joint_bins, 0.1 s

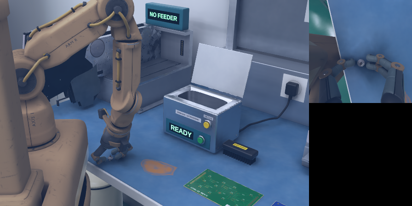R joints 75 49 133 69 28 -104, 194 -152 884, 35 24 -91, 58 -82 1, 22, tips 0 -18 108, 10 18 109, -10 18 108. Torso joints 535. Camera -677 -239 1436, 91 -4 -41, -4 -100 0

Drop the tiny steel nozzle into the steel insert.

127 128 128 128 128 129 46 128 131 128 128 126 128 128 126 128 128
